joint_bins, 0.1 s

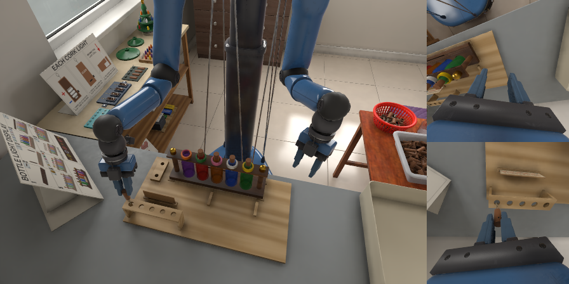R joints 5 17 86 5 -88 -20, 593 -243 160, 25 7 -97, -26 96 0, 18. L joints 19 -7 123 9 -107 -44, 397 289 198, 18 -10 -98, 48 88 0, 46. Torso joints 774. Base. Camera 936 157 855, -65 -20 -74, -26 96 -3

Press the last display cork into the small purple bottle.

127 126 140 128 118 130 0 128 128 128 128 128 128 124 128 128 128 128
